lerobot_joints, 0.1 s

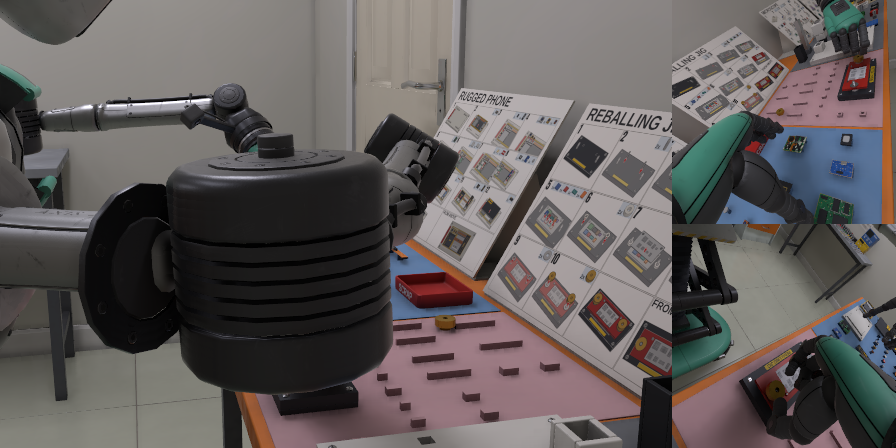R joints 113 43 -91 109 123 -69 -57, 436 -28 52, 0 -1 -100, -47 88 -1, 17, tips 17 24 107, 17 69 108, 6 43 74, -10 40 66, -21 39 60. L joints 114 97 -92 111 132 -60 -44, 478 320 90, 0 -30 -96, -63 75 -23, 96, tips 15 12 123, 21 -106 124, 4 -106 125, -13 -107 122, -28 -104 102. Torso joints 99. Base. Camera 276 -734 335, 24 95 -21, 97 -25 0
{"right_j1.pos": 112.8, "right_j2.pos": 43.2, "right_j3.pos": -91.1, "right_j4.pos": 109.1, "right_j5.pos": 123.0, "right_j6.pos": -68.8, "right_j7.pos": -57.5, "right_grip.pos": 18, "right_thumb_x.pos": 16.7, "right_thumb_y.pos": 24.1, "right_thumb_z.pos": 106.5, "right_index_x.pos": 17.2, "right_index_y.pos": 68.9, "right_index_z.pos": 107.6, "right_middle_x.pos": 6.4, "right_middle_y.pos": 43.4, "right_middle_z.pos": 74.4, "right_ring_x.pos": -9.8, "right_ring_y.pos": 40.0, "right_ring_z.pos": 66.4, "right_little_x.pos": -21.2, "right_little_y.pos": 38.9, "right_little_z.pos": 59.6, "left_j1.pos": 114.4, "left_j2.pos": 96.9, "left_j3.pos": -91.7, "left_j4.pos": 110.7, "left_j5.pos": 132.0, "left_j6.pos": -60.4, "left_j7.pos": -44.0, "left_grip.pos": 100, "left_thumb_x.pos": 15.1, "left_thumb_y.pos": 12.0, "left_thumb_z.pos": 123.1, "left_index_x.pos": 21.1, "left_index_y.pos": -105.7, "left_index_z.pos": 124.2, "left_middle_x.pos": 4.0, "left_middle_y.pos": -106.2, "left_middle_z.pos": 125.3, "left_ring_x.pos": -12.5, "left_ring_y.pos": -106.9, "left_ring_z.pos": 121.6, "left_little_x.pos": -28.1, "left_little_y.pos": -104.4, "left_little_z.pos": 102.2, "t1.pos": 99.4, "forward.pos": 0.0, "left.pos": 0.0, "turn_left.pos": 0.0}

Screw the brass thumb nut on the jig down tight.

{"right_j1.pos": 110.5, "right_j2.pos": 34.3, "right_j3.pos": -89.6, "right_j4.pos": 99.4, "right_j5.pos": 127.0, "right_j6.pos": -84.1, "right_j7.pos": -80.3, "right_grip.pos": 18, "right_thumb_x.pos": 16.7, "right_thumb_y.pos": 23.8, "right_thumb_z.pos": 106.7, "right_index_x.pos": 17.3, "right_index_y.pos": 69.6, "right_index_z.pos": 107.9, "right_middle_x.pos": 6.9, "right_middle_y.pos": 43.5, "right_middle_z.pos": 74.3, "right_ring_x.pos": -9.8, "right_ring_y.pos": 39.5, "right_ring_z.pos": 66.1, "right_little_x.pos": -20.5, "right_little_y.pos": 39.0, "right_little_z.pos": 59.7, "left_j1.pos": 114.5, "left_j2.pos": 96.9, "left_j3.pos": -91.6, "left_j4.pos": 110.7, "left_j5.pos": 132.0, "left_j6.pos": -60.5, "left_j7.pos": -43.9, "left_grip.pos": 100, "left_thumb_x.pos": 15.1, "left_thumb_y.pos": 12.0, "left_thumb_z.pos": 123.1, "left_index_x.pos": 21.1, "left_index_y.pos": -105.7, "left_index_z.pos": 124.2, "left_middle_x.pos": 4.0, "left_middle_y.pos": -106.2, "left_middle_z.pos": 125.3, "left_ring_x.pos": -12.5, "left_ring_y.pos": -106.9, "left_ring_z.pos": 121.6, "left_little_x.pos": -28.1, "left_little_y.pos": -104.4, "left_little_z.pos": 102.2, "t1.pos": 98.5, "forward.pos": 0.0, "left.pos": 0.1, "turn_left.pos": 0.0}
